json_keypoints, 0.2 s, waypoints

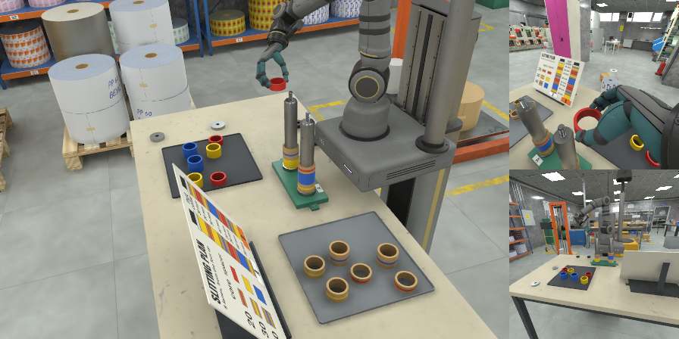R 288 -125 1084, -6 65 -76, 100 9 0, 43, tips 13 9 104, 17 64 105, 4 65 105. Base. Camera 740 984 1646, -25 -77 -59, -93 35 -5
{"arm": {"points": [295.1, -202.8, 1174.8, 257.1, -127.5, 1083.8, 319.8, -122.0, 1083.9], "thumb": [13.4, 9.2, 104.5], "index": [17.5, 64.4, 105.1], "middle": [3.8, 65.1, 105.4]}, "base": [0.0, 0.0, 0.000]}

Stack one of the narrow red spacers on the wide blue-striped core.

{"arm": {"points": [289.1, -167.6, 1184.6, 245.6, -97.4, 1094.3, 292.1, -84.9, 1094.4], "thumb": [15.1, 31.4, 101.4], "index": [17.7, 51.2, 102.3], "middle": [4.1, 56.0, 103.3]}, "base": [0.2, 0.1, 0.000]}
